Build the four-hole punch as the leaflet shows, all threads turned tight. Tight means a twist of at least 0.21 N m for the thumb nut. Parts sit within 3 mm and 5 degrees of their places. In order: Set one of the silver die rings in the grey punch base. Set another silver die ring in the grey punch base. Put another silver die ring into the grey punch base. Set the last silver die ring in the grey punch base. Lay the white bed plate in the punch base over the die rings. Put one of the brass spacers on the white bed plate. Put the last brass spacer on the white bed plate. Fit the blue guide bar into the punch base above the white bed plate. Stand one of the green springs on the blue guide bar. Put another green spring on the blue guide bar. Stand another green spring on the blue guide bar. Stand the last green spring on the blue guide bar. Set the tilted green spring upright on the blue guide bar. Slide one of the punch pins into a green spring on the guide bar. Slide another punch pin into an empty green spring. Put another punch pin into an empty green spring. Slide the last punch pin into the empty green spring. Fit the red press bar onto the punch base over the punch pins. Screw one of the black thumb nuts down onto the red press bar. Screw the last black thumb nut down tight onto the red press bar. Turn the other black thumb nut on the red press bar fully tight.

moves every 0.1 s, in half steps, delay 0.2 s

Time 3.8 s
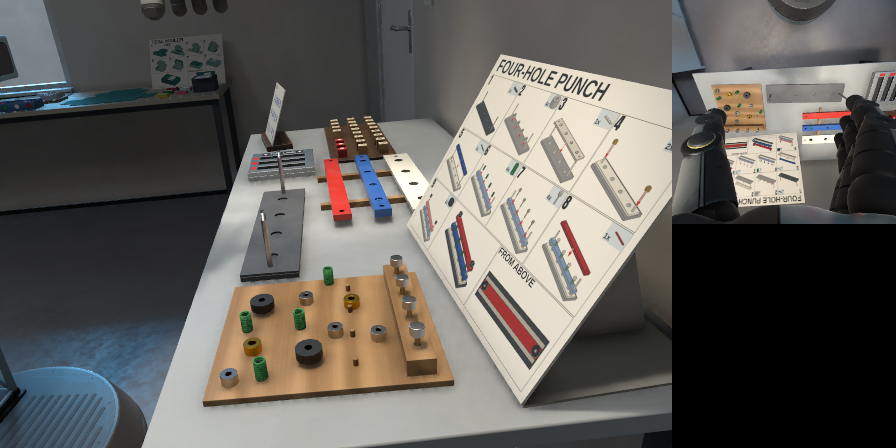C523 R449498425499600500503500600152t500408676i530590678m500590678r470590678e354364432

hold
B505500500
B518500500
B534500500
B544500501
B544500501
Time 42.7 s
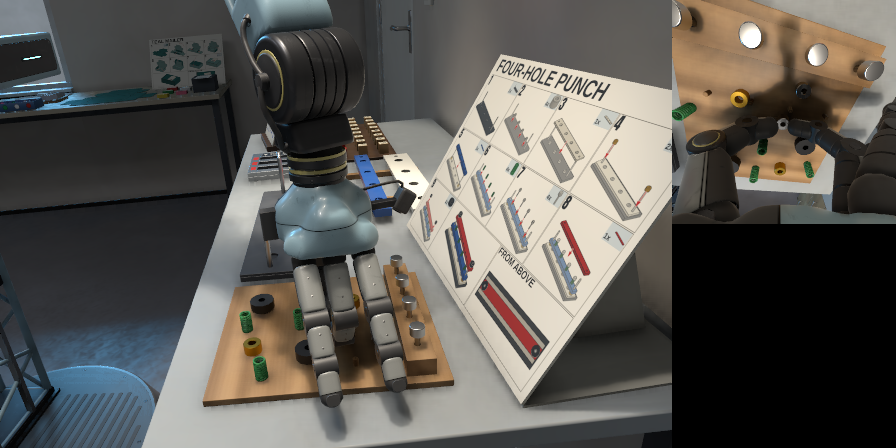C523 R493587369501600495523495403011t500481658i530624658m500514660r470624658e444431433

Ri500495503r500495503
Ri500496503r500496503
Ri500495503r500495503
Ri500496503r500496503
R500498500
R500496500
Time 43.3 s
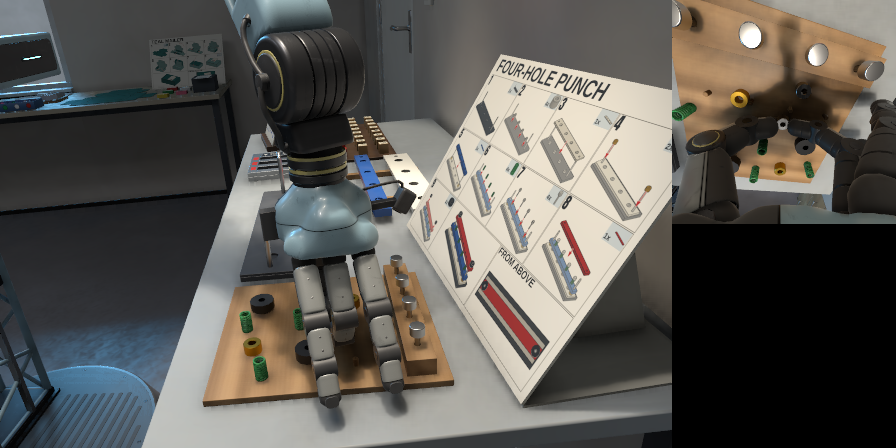C523 R493587369501600495523495403010t500481658i530614665m500514660r470614665e444431433

R500494500
R500494500
R500492500
R500486500
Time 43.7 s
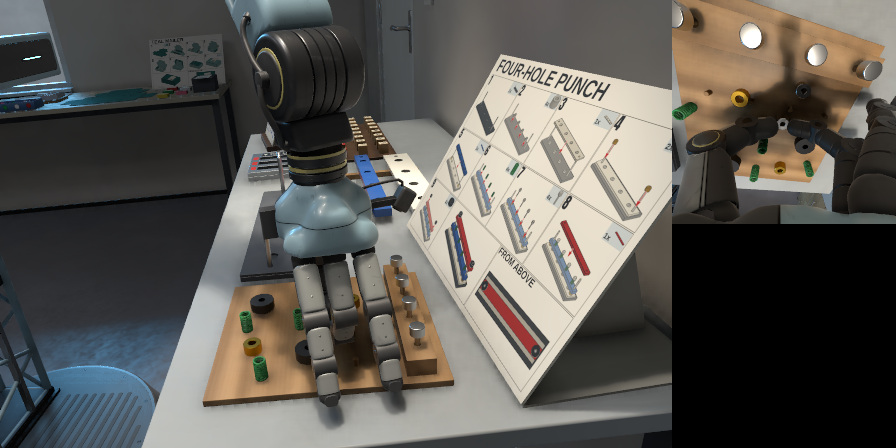C523 R493586369501600495523495403010t500481658i530611668m500514660r470611668e444430433

R500478500
R498472501
R498476501
R500484500
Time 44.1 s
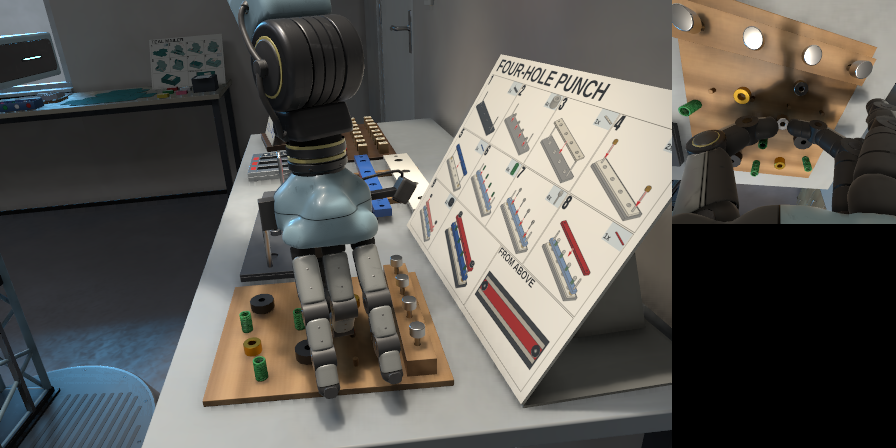C523 R493583369501600495523495403010t500481658i530611668m500514660r470611668e443428433

R502492499
hold
hold
hold
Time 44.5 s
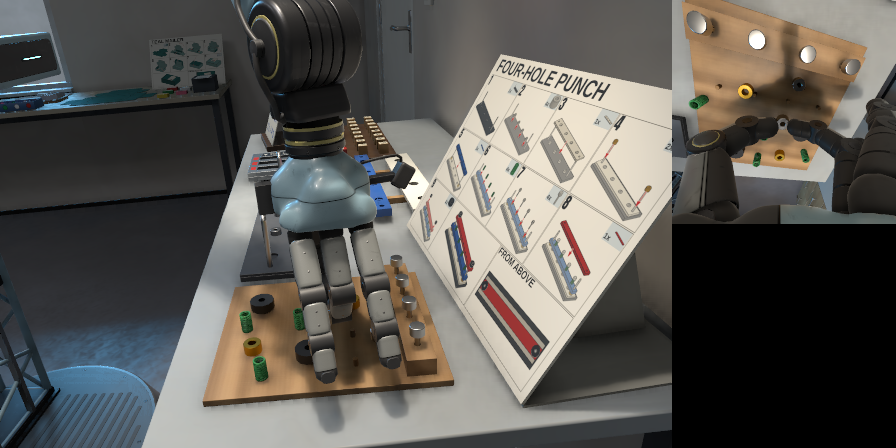C523 R493579369501600495523495403010t500481658i530611668m500514660r470611668e442426434

R499488503
R497476510500502500500
R492464532500510500500e492470539
R485460560500520500500e489462561
R482456582500526500500e484456577
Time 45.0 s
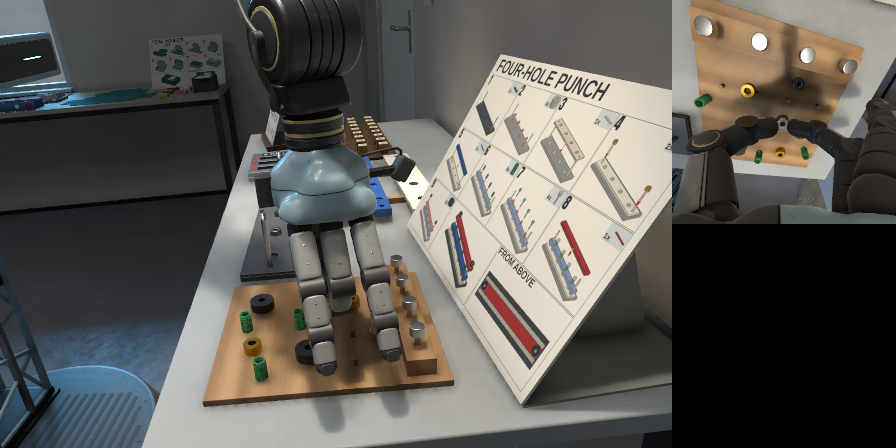C523 R493577370501600495522495403010t500481658i530611668m500514660r470611668e441424435

R476456591500528500500e479456586
R477456593501528502500
R478458594501530502500
R478460596501530502500
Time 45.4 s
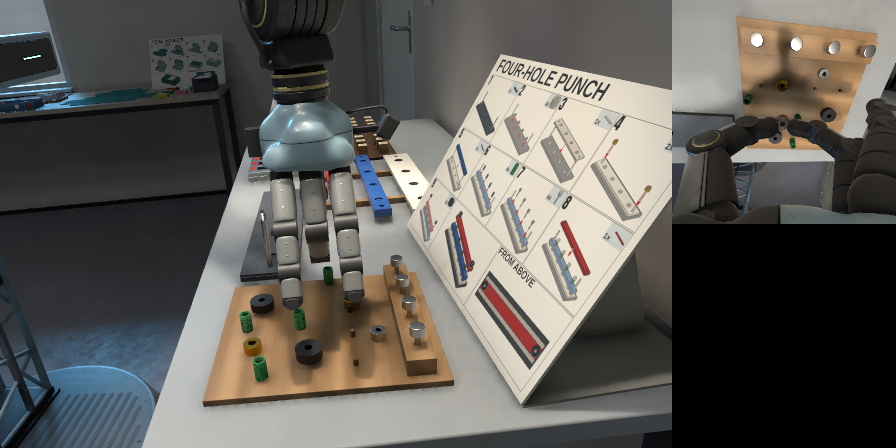C523 R488567388501600495502495400010t500481658i530611668m500514660r470611668e436412455

R476464597501530502500
R475470600501532502500
R474478602501532502500
R476486601501532502500
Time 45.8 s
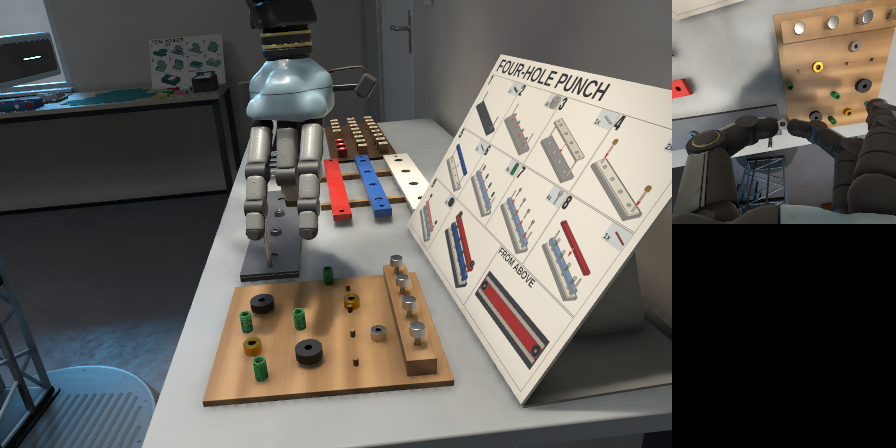C523 R484559406500600495482495402010t500481658i530611668m500514660r470611668e431406469

R476494601501532502500e468492585
R476502603503532501500e469498583
R474510604502532499500
R476520601500530500500
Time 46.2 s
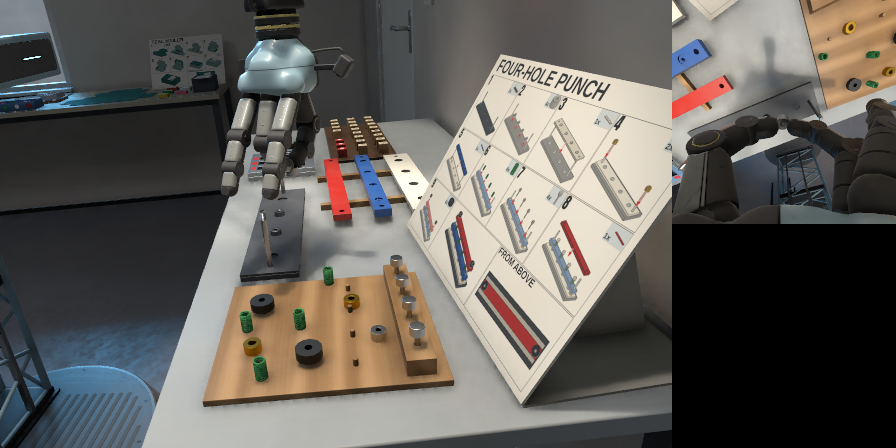C523 R478556428498600495459494409010t500481658i530611668m500514660r470611668e423402487

R477526599501530502500
R476532597501530502500
R476534597500530500500
R476532595502530499500e475524568
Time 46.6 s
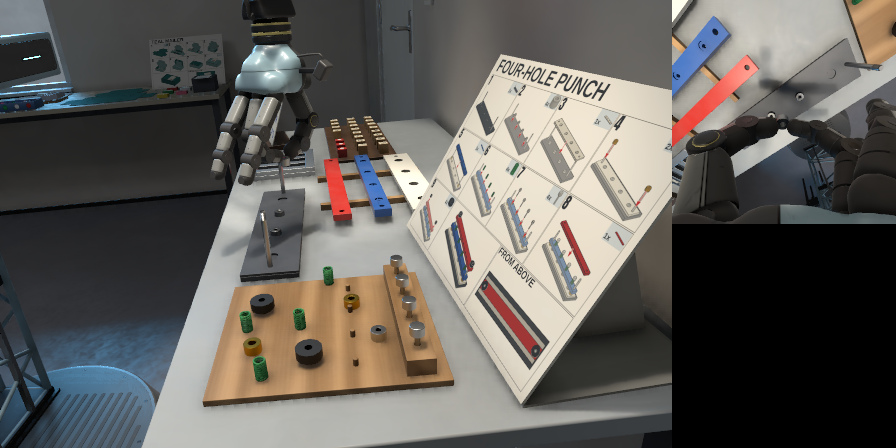C523 R473559450497600496438495421010t500481658i530611668m500514660r470611668e417403503

R476532591502528499500e473524564
R482534576501524502500e482524551
R487534560501518502500e490524537
R491536535502510499500e503524520
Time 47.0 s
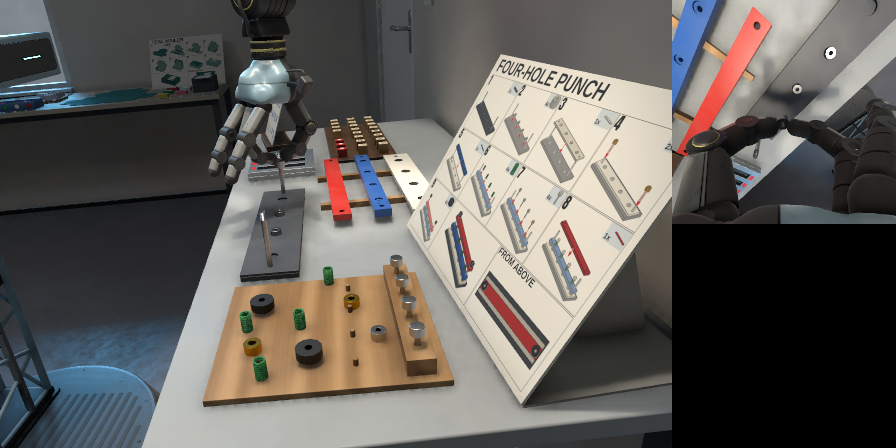C523 R467566470496600497422495437010t500481658i530611668m500514660r470611668e411408518

R494538515502504499500e513522506
R500530500e516518499
R501518497500500500500e511510496
R500506500
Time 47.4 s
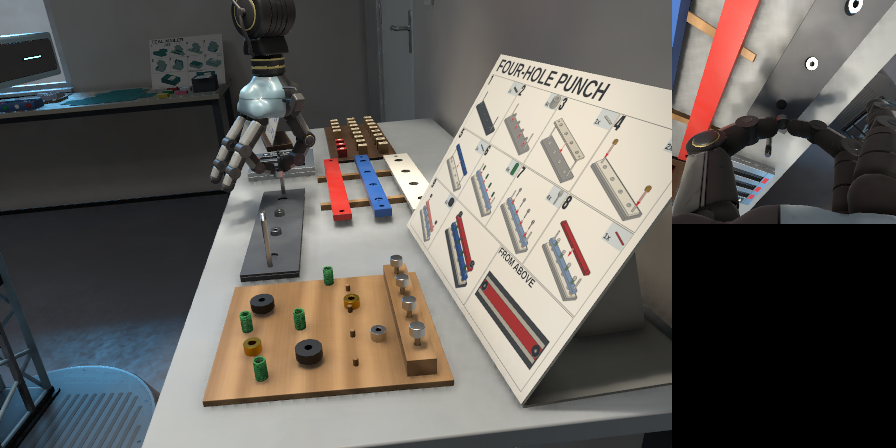C523 R465574479496600497417495445010t500481658i530611668m500514660r470611668e411414523

hold
hold
R500500500
hold
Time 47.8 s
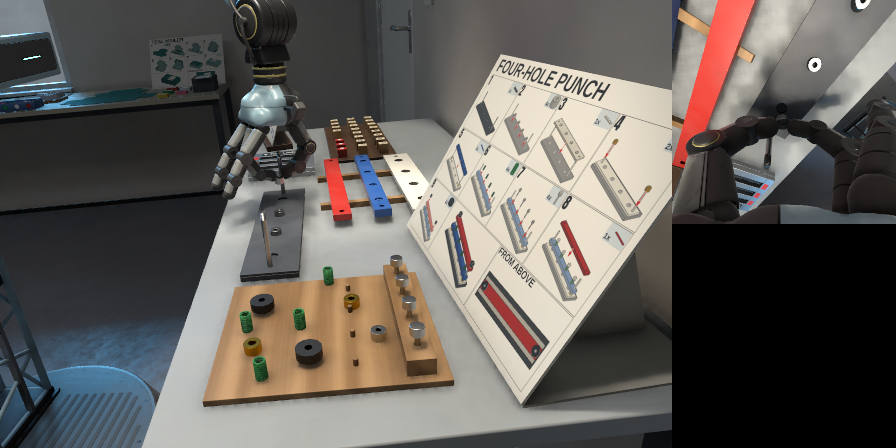C523 R465577479496600497417495445010t500481658i530611668m500514660r470611668e412415523

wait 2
R501508497
R501518497
R501526497
R501528497
R500524500
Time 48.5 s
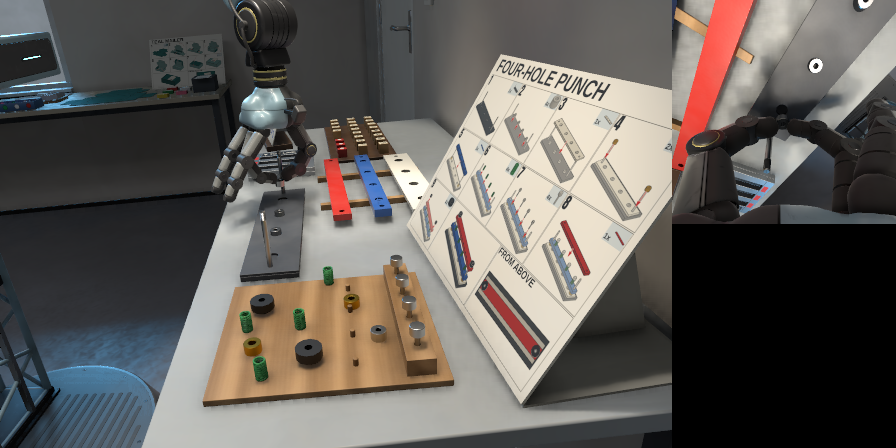C523 R466579479495600497417495445010t500481658i530611668m500514660r470611668e415418523

R500518500
R499512498
R499510498
R500508500
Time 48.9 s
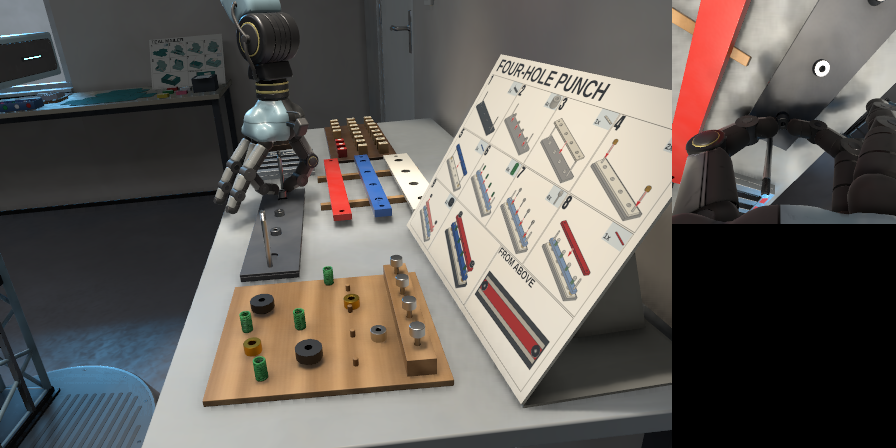C523 R466584479496600497417495445010t500481658i530611668m500514660r470611668e417420522

R500508500m500498500
Rt500501500m500499500
Rt500499500m500501500
hold
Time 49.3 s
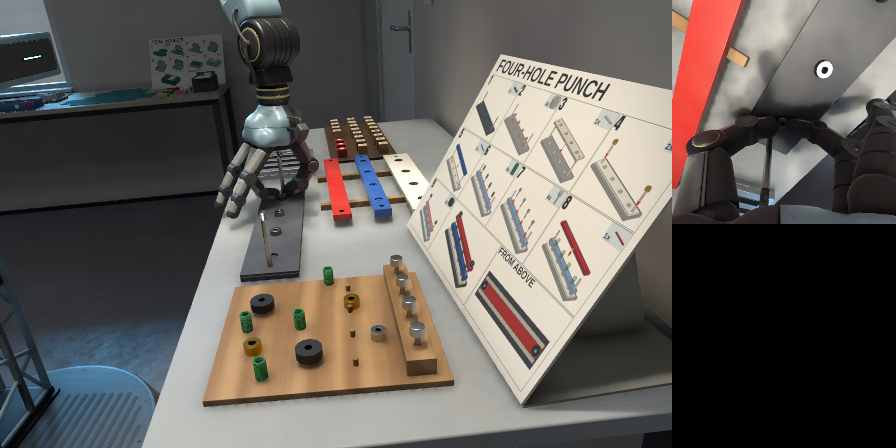C523 R466586478496600497417495445010t500481658i530611668m500514660r470611668e418421522

Rt500498500m500502500
Rt500498500
Rt500496500m500504500
Ri500504497m500505500r500504497
Rt500499500i500509493r500509493
Ri500511492r500511492
